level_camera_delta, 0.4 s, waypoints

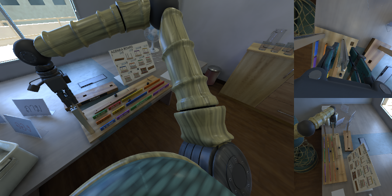R -392 354 353, 0 100 0, -69 0 72, 34. Camera 545, 0 69 72, 100 0 0

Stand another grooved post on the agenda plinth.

R500500500500500500466
